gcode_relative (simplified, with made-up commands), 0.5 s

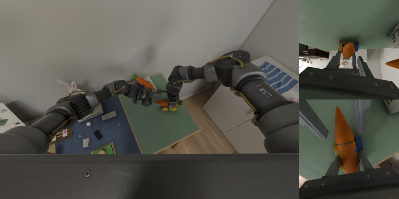R 527 -142 38, 0 0 -100, 100 -2 0, 53. L 532 -61 78, 4 -80 -60, 99 -6 14, 52. Base. Head 0 58. Camera 119 0 770, 52 0 -85, 0 -100 0

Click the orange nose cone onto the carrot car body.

T2 G91 G1 X0.6 Y15.5 Z0.6 A18.5 B-28.9 C-12.4 S0.2
